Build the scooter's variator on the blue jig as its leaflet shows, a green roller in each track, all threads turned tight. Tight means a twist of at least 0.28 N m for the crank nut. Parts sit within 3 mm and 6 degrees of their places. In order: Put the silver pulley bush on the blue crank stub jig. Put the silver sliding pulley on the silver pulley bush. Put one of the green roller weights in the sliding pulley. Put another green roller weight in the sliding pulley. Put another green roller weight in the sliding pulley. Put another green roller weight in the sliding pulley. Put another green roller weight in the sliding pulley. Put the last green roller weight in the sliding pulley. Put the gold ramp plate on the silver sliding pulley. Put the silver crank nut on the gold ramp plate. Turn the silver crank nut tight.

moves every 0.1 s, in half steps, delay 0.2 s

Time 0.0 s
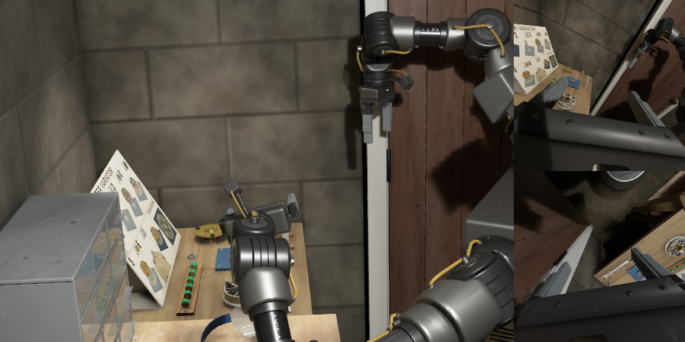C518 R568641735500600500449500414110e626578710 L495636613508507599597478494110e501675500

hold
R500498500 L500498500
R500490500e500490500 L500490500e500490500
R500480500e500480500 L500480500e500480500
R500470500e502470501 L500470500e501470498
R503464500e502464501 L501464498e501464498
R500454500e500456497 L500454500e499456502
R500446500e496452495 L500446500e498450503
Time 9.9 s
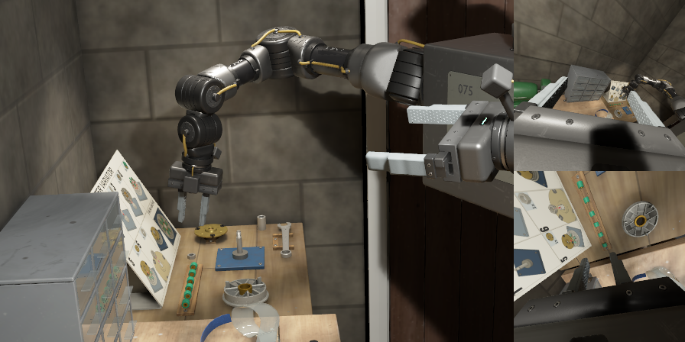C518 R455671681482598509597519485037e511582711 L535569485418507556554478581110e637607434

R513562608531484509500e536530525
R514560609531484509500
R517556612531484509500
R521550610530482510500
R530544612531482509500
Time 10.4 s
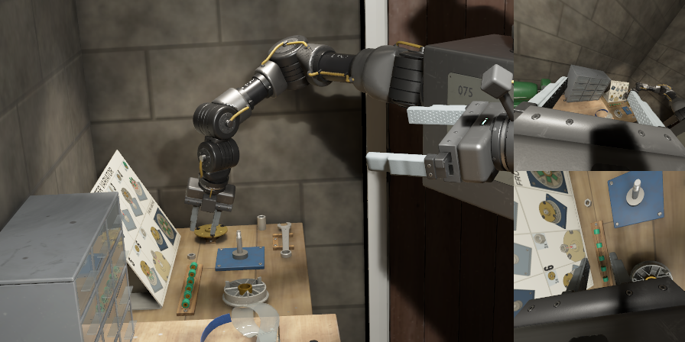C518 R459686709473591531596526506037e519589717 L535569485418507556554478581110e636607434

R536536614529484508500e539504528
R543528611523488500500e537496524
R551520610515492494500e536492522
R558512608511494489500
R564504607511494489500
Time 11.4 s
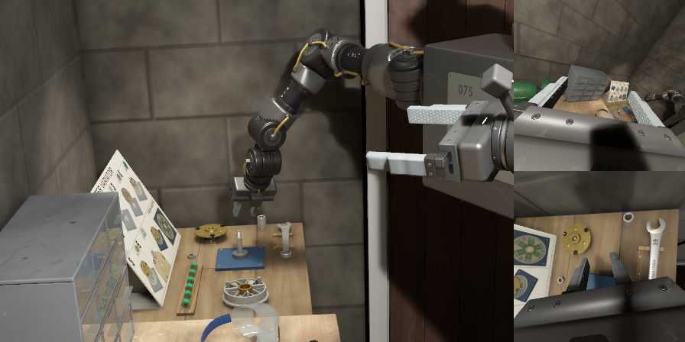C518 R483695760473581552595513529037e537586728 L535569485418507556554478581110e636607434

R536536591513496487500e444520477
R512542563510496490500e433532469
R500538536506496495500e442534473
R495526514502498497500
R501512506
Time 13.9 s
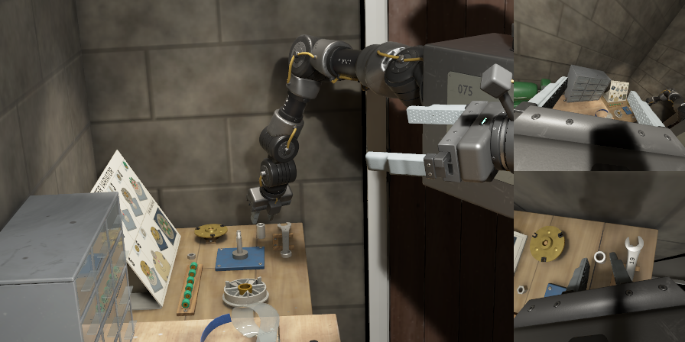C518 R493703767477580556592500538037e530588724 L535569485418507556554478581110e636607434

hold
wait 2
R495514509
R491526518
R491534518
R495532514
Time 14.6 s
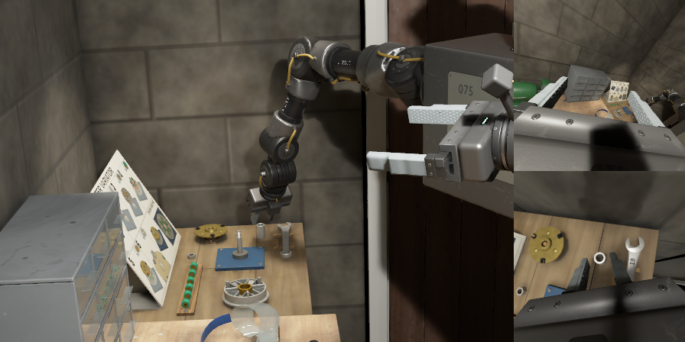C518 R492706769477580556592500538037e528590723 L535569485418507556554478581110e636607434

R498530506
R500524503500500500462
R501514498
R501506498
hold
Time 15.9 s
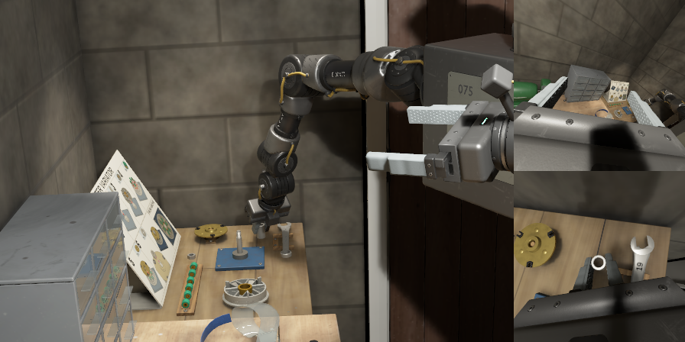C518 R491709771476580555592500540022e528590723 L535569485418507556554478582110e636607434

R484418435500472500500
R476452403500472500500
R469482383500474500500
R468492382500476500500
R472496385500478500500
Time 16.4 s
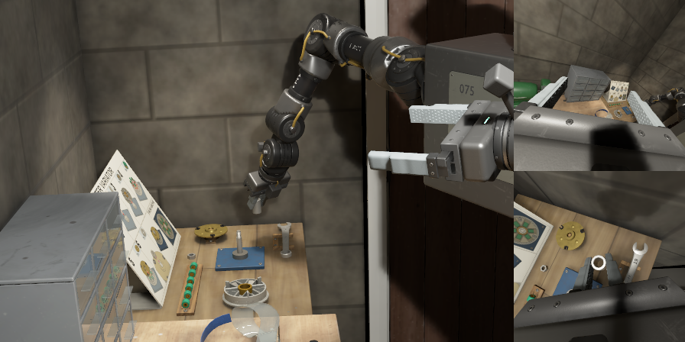C518 R489690759466580550582500557022e540577728 L536569485418507556554478582110e636607434

R478496397499480502500
R486496426499486502500
R491498455500490500500
R494498478
R496500489
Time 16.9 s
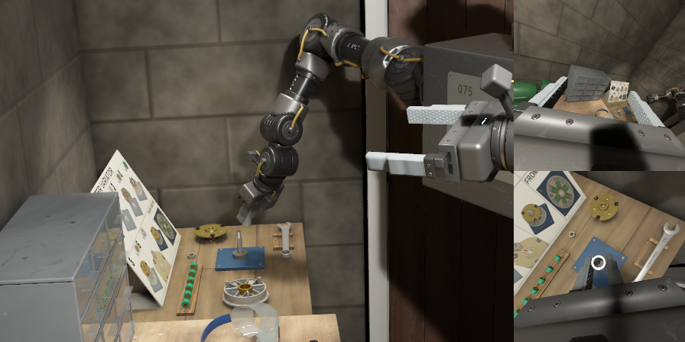C518 R482689732457580543571500571022e537578727 L535569485418507556554478581110e636607434

R498500496
hold
hold
hold
hold
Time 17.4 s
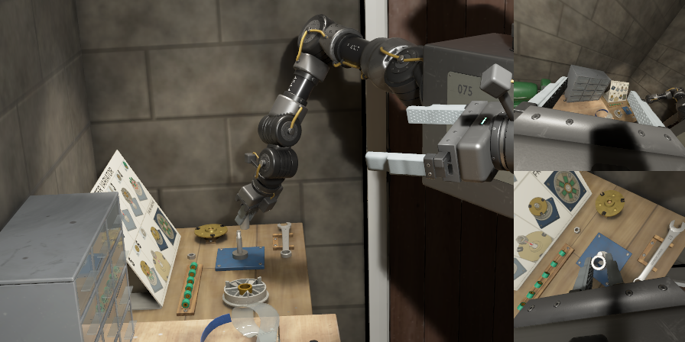C518 R481689730457580542570500572022e537578727 L535569485418507556554478581110e636607434

R486508515
R475516526
R476524524
R486526512
R495526504
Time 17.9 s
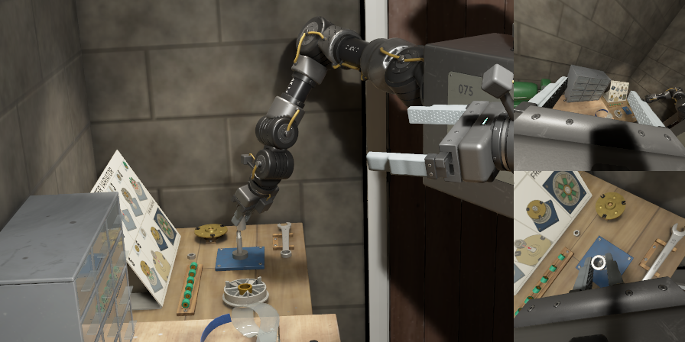C518 R478691733457580542570500572022e535580726 L535569485418507556554478581110e636607434

R500524500
R501526498
R502526501
R500528500
R500526500
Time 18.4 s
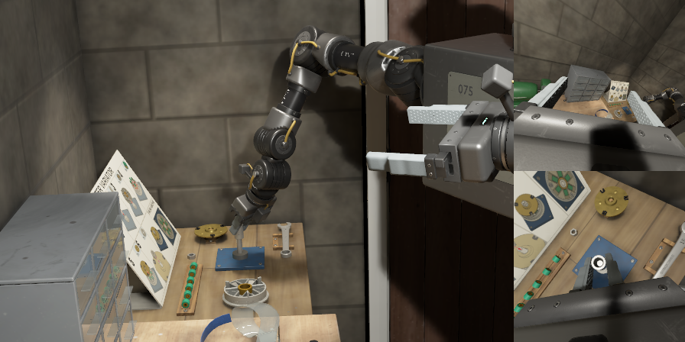C518 R477698734457580542570500572022e531584725 L535569485418507556554478581110e636607434

R501526498
R502526501
R501526498
R501524498
R500514500
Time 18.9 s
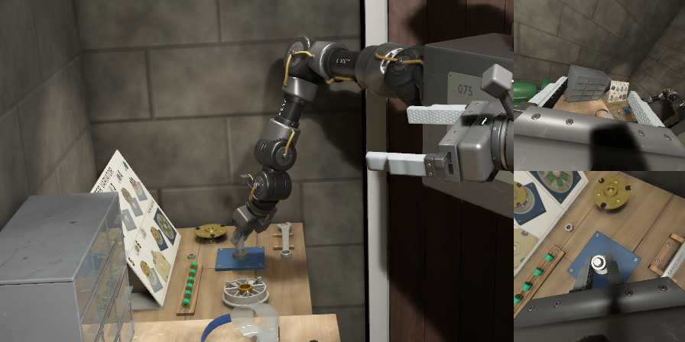C518 R477705734457580542570500572022e528588723 L535569485418507556554478581110e636607434

hold
hold
R500500500500498500513
hold
R500500500500500500500
hold
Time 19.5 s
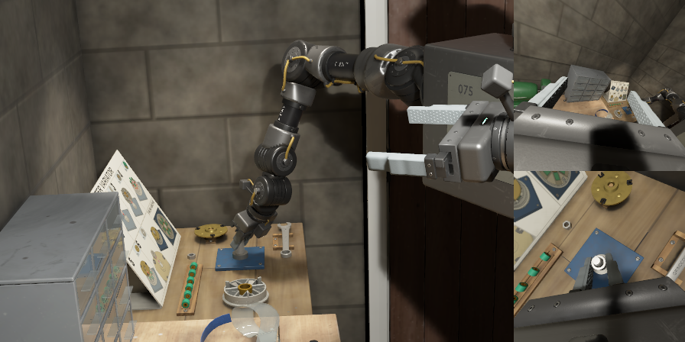C518 R477707734457580542569500572024e526591722 L535569485418507556554478581110e636607434

R500494500
R500464500498496499500
R502432494498492499540
R505426464497486498540e546448525
R512446429496482495540e533468516
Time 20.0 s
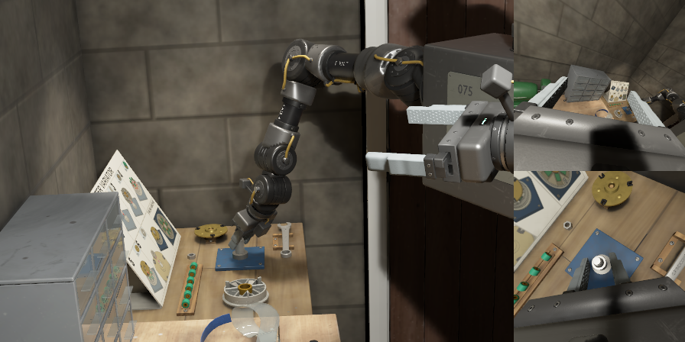C518 R477705734457580541569500573035e527589722 L535569485418507556554478582110e636607434

R515474398496480495540e512494507
R516496384496482495531
R517508377496482495500
R517510377496482495500
R520510379496482495500
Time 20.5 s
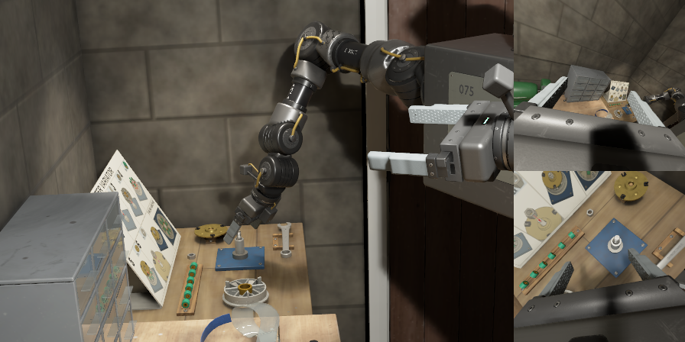C518 R480694713454583532557500582110e531584725 L535569485418507556554478581110e636607434

R520510379496482495500
R516514384496482495500
R511520395498484496500
R498530430498486496500
R491534473498490496500
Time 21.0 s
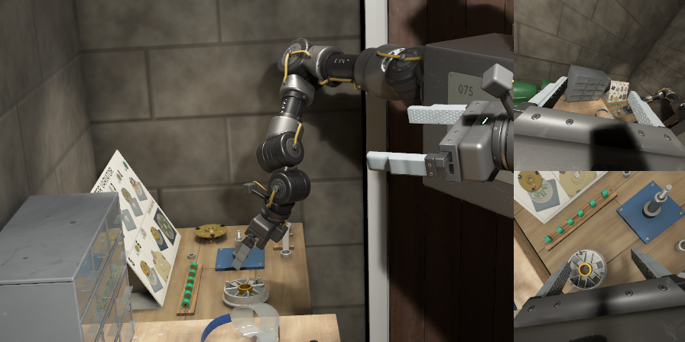C518 R485696686453585523544500590110e522592719 L535569485418507556554478582110e636607434

R491528498
R496514502
hold
R500500500500498500500
hold
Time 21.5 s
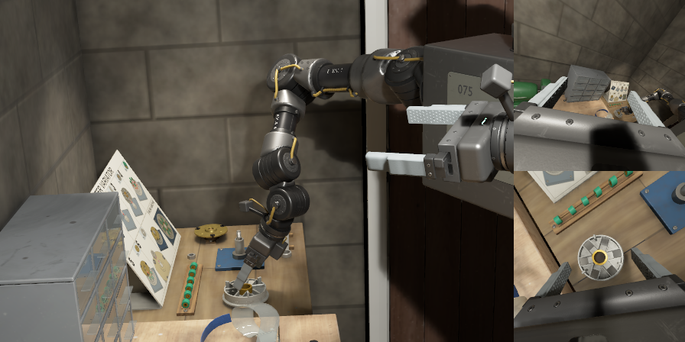C518 R483703677454587519538500593110e517598715 L535569485418507556554478582110e636607434

hold
hold
R502500501
hold
R494510501
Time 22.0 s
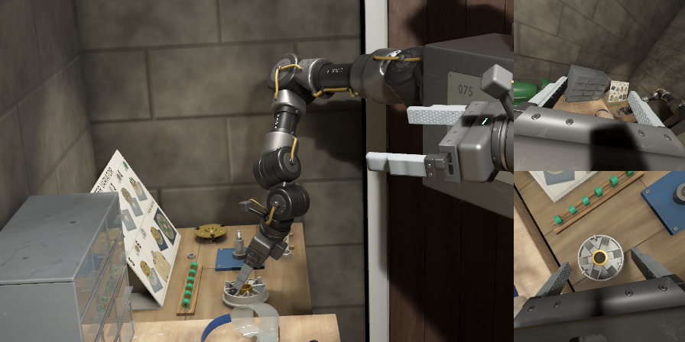C518 R483703677454587518537500593110e517598715 L535569485418507556554478581110e636607434

R485528503
R484542505
R489542504
R496530502
hold
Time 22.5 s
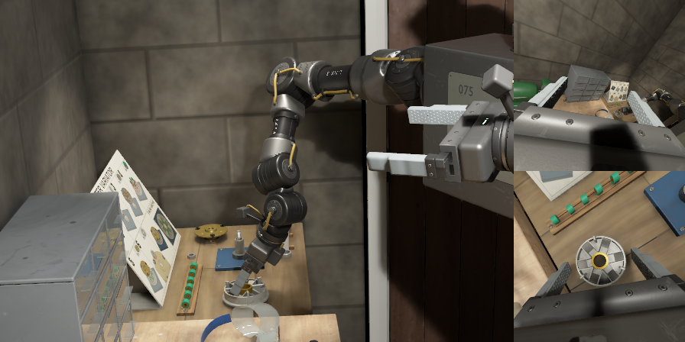C518 R481707677454587519537500593110e516601714 L535569485418507556554478581110e636607434

hold
hold
R502500501500500500460
R500502500500500500460
R500502500500500500460
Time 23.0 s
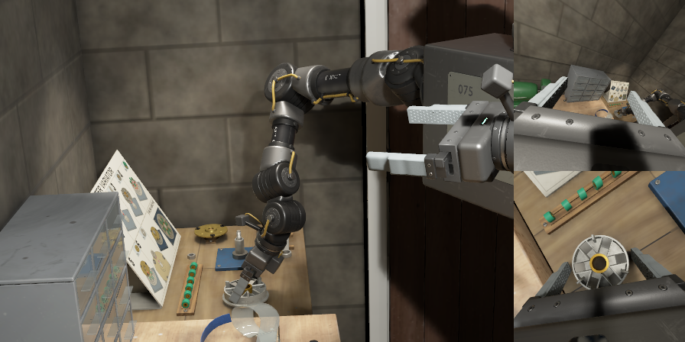C518 R481711677454587519537500593110e515603713 L535569485418507556554478581110e636607434

R500502500500500500460
R500500500500500500490
R500500500500500500490
R500500500500500500490
hold
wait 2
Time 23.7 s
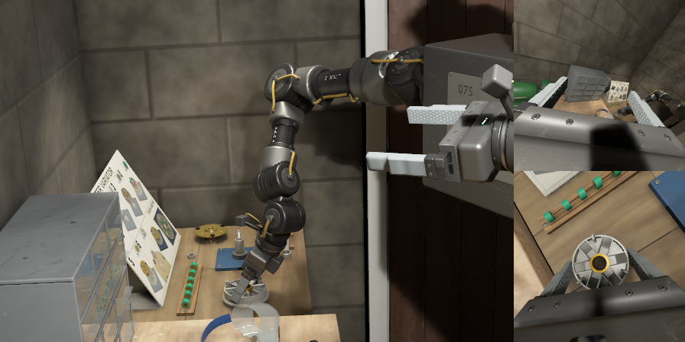C518 R481711677454587519537500593097e515603713 L535569485418507556554478581110e636607434

hold
R502468501500508500500
R502434501500514500500
R498404509500524500500
R499398522500530500500
R497416553502534501500
R492444585503536502500
R493476608502534501500
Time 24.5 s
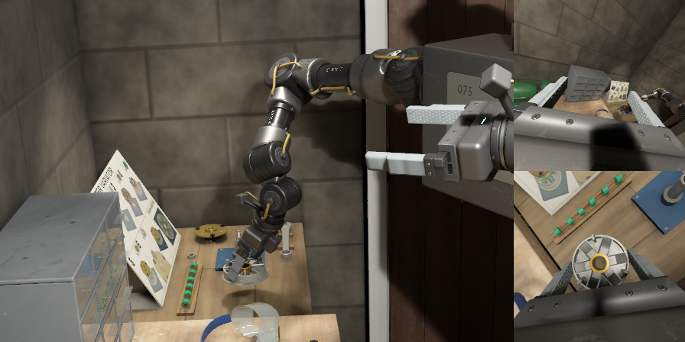C518 R481694680458587525552500585097e517595715 L535569485418507556554478582110e636607434

R493490614500532500500
R494498616500530500500
R493498611502530501500
R493496611502530501500
R494496609502528501500e529484518
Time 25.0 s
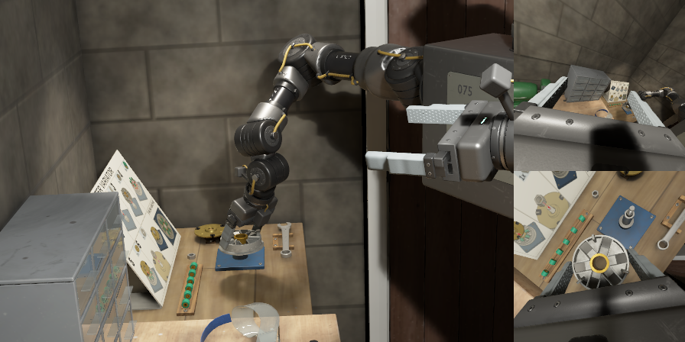C518 R480690704466587536572500569097e525588721 L535569485418507556554478581110e636607434

R496496600500526500500
R496498583499522502500
R498498554502514501500
R500498530502508501500
R500496510
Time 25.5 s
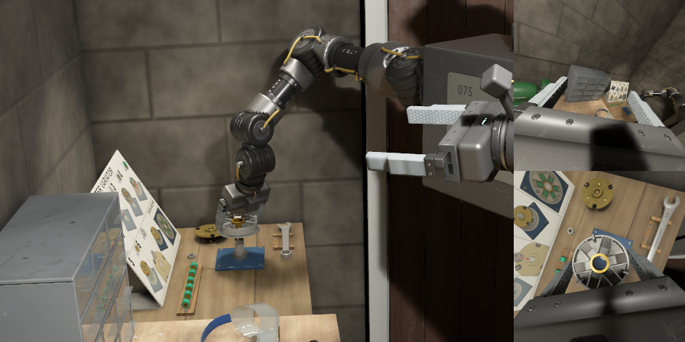C518 R478690730475587543586500551097e531584725 L535569485418507556554478581110e636607434

R501496506500502500500
R500496503
hold
hold
hold
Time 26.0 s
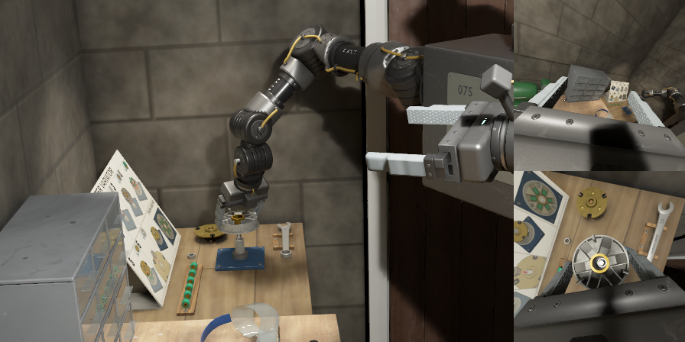C518 R478690734477587544588500547097e531584725 L535569485418507556554478581110e636607434

hold
hold
hold
hold
R501496498
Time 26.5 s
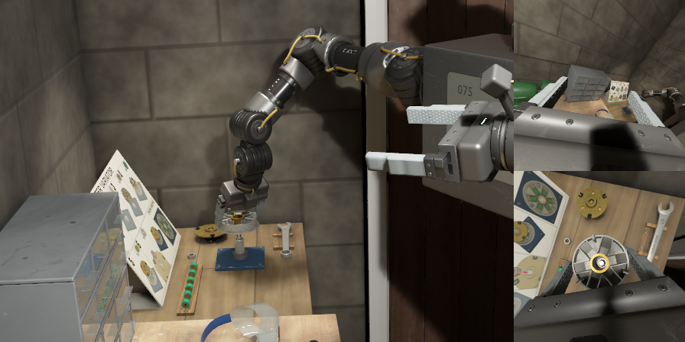C518 R478690734476587544588500547097e531584725 L535569485418507556554478581110e636607434

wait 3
R502508497
R502520497
R502528497
R501526498
R502524501
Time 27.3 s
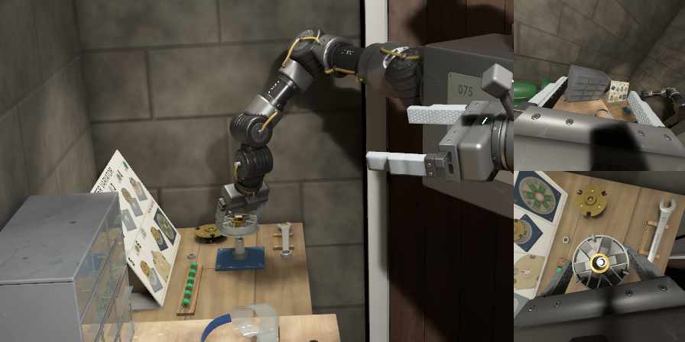C518 R478693734476587544588500547097e530585724 L535569485418507556554478581110e636607434

R501524498
R501524498
R501522498
R503524500
R501524498
